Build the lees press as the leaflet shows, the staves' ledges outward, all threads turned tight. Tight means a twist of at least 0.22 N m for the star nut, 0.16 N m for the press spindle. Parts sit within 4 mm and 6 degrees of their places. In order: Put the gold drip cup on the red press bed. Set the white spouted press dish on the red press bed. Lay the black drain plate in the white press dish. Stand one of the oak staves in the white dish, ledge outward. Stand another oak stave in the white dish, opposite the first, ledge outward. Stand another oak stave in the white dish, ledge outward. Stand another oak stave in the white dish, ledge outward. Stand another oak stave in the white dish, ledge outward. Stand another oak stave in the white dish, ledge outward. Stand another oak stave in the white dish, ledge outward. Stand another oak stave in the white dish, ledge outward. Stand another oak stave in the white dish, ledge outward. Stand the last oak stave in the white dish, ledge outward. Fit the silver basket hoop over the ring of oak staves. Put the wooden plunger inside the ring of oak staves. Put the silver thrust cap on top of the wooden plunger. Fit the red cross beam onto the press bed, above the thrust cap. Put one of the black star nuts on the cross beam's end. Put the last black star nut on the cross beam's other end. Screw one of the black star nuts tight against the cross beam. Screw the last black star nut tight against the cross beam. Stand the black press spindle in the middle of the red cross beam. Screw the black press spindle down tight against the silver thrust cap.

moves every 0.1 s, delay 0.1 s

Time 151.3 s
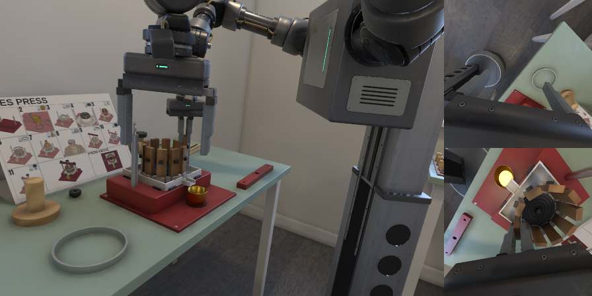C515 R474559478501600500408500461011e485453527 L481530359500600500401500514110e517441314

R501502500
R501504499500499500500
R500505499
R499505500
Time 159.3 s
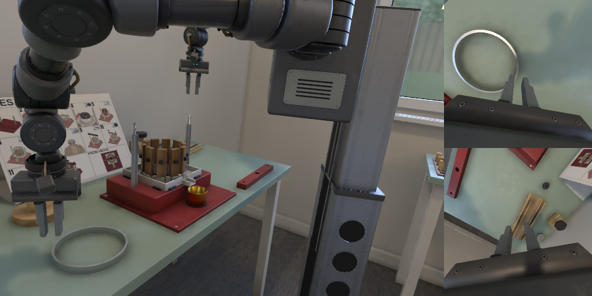C515 R471530557500600500405500470025e514440595 L419590387500600500404500473016e451481351

hold
hold
L500504500
L501508500
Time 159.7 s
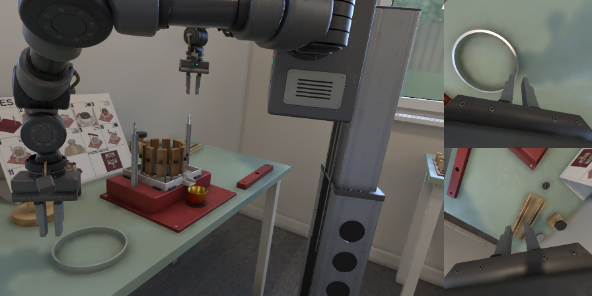C515 R471530557500600500405500470025e514440595 L419590387500600500404500473016e451481351

L502515500
L502519499
L501517499e501517501
L500512499e502514499
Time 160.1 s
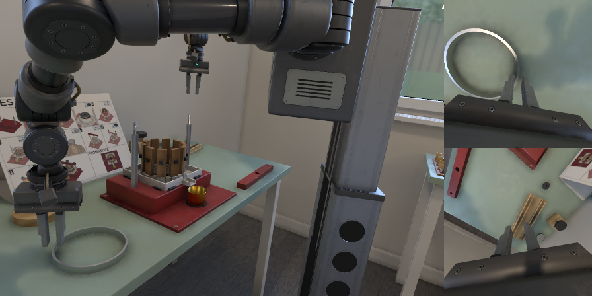C515 R471530557500600500405500470025e514440595 L420596387500600500404500473016e451485352

L500506500
hold
hold
hold
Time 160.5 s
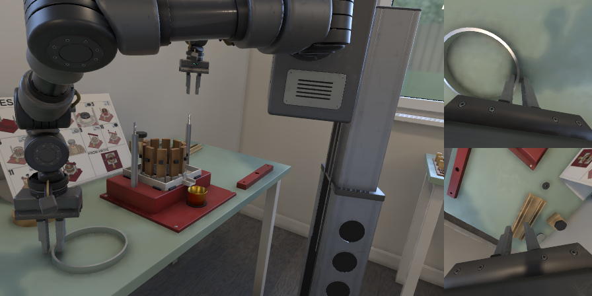C515 R471530557500600500405500470025e514441595 L420599387500600500404500473016e451489352

hold
L500500500500500500484
hold
hold
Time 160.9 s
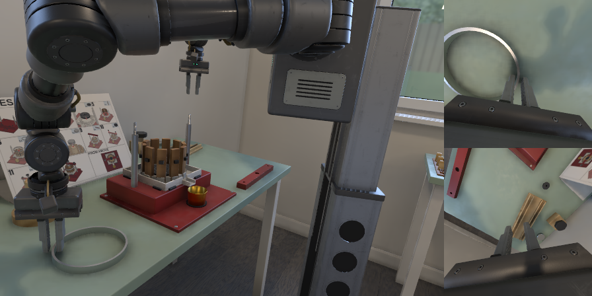C515 R471530557500600500405500470025e514441595 L420599387500600500404500473014e451489352

hold
L501498500
L501492500
L501484501
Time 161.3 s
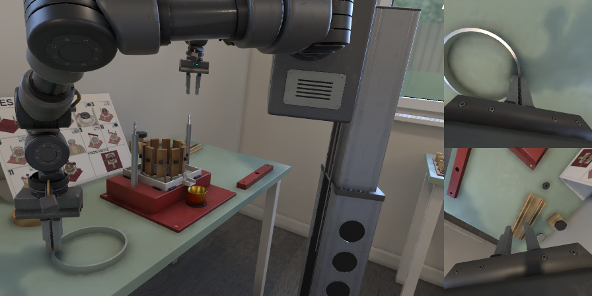C515 R471530557500600500405500470025e514441595 L420598387500600500404500473003e451489352

L506471508
L512460516
L516454521
L519452524
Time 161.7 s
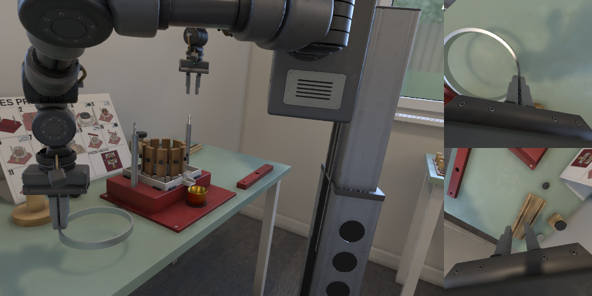C515 R471530557500600500405500470025e514441595 L423585391499600500404499473003e451481350

L521448528
L522446530
L522445530499501499500e498462514
L522446529e499461517
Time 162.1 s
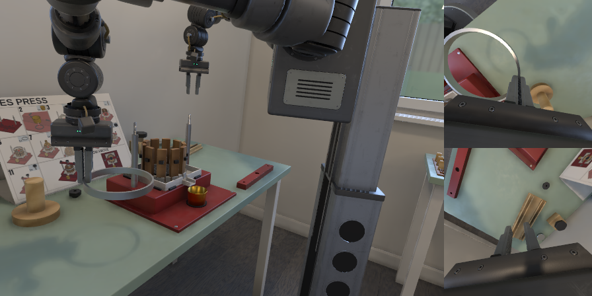C515 R471530557500600500405500470025e514441595 L430566402499600500404499473003e451469352

L522444531e501454522
L522446531e504452525
L521449536e505456530
L519455543500501499500e506459537
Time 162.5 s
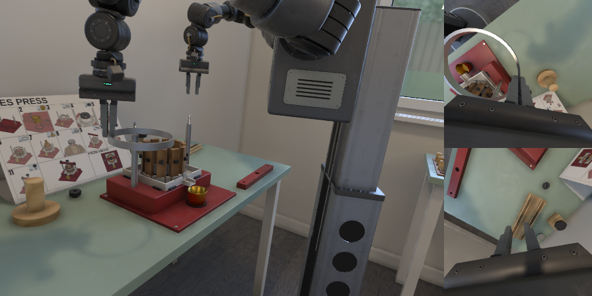C515 R471530557500600500405500470025e514440595 L440540417499600500404499474003e451450360

L512466552e505465549
L507478560e502477557
L502490563e500492560
L498498561e501501559
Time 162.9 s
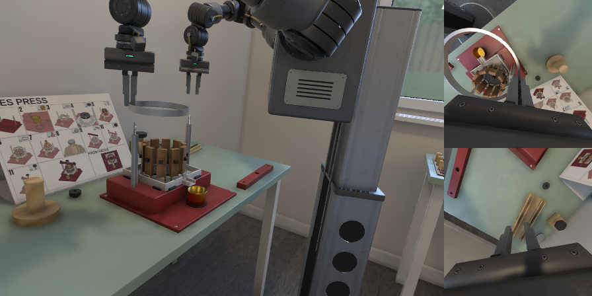C515 R471530557500600500405500470025e514440595 L444527440500600499403500474003e452436380

L498507557
L498515550
L499529538501501500500
L499540527
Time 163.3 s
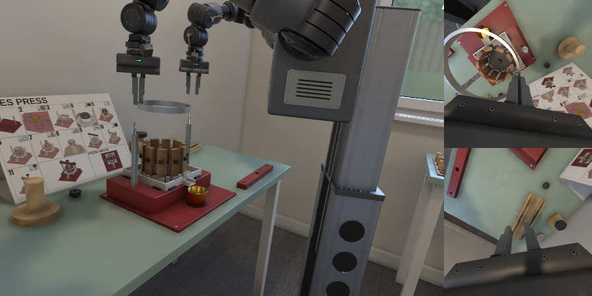C515 R471530557500600500405500470025e514441595 L442532463500600499403500475003e452439404

L499547514
L499546504
L499536498
L500523498
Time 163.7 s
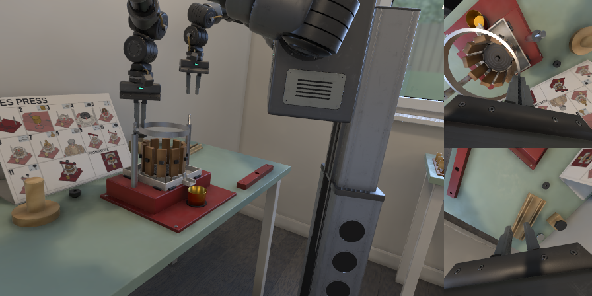C515 R471530557500600500405500470025e514441595 L442551468501600499403501475003e450452413

L500510499
L501503500
hold
hold
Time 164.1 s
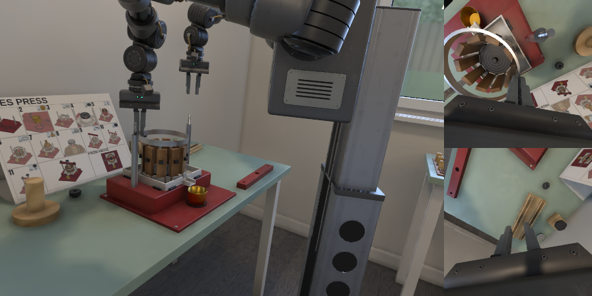C515 R471530557500600500405500470025e514441595 L442555468500600500403500475003e449457414

hold
L501503500
L501505500
L501506500
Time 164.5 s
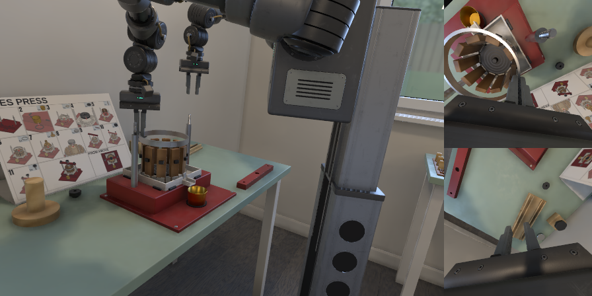C515 R471530557500600500405500470025e514441595 L442556468500600500403500475003e449457414

L501506500
L501507500
L500508500
L500506500500500502500
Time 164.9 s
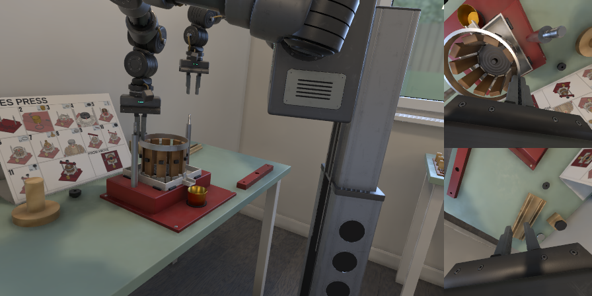C515 R471530557500600500405500470025e514441595 L442559468500600500403500475003e448460414

L500502500500500504500
L501500500499500506500
L501499500498501507500
L501499500498500507500
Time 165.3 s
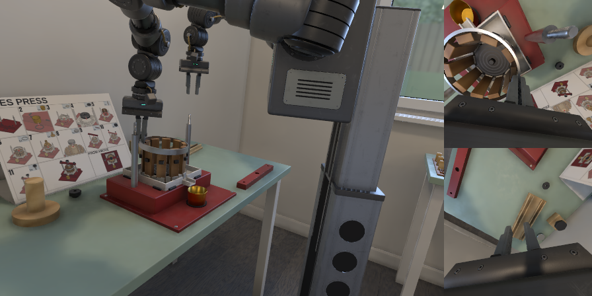C515 R471530557500600500405500470025e514441595 L442560468494600499403494475003e449460416

L501499500499500507500
L501499499499500505500
L501499499499500503500
hold
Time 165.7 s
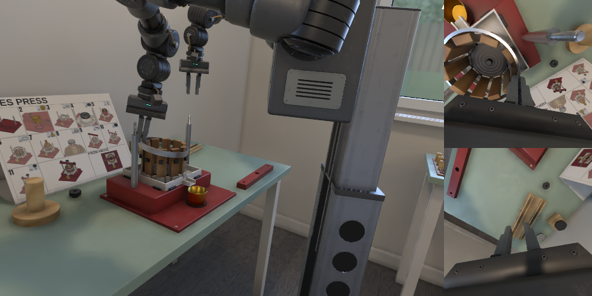C515 R471530557500600500405500470025e514441595 L443559468485599496404485476003e450459419

hold
hold
L500500500500500500540
L500500500500500500540
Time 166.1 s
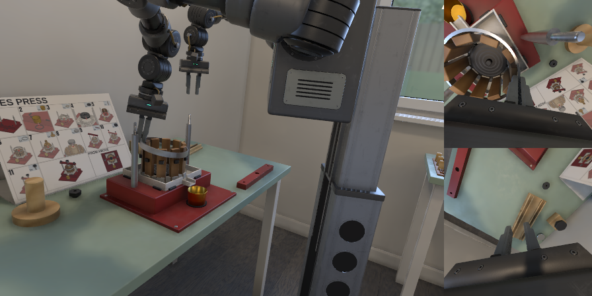C515 R471530557500600500405500470025e514441595 L443559468484599496404484476003e450458420

L500500500500500500540
L501501500500500500537
hold
hold
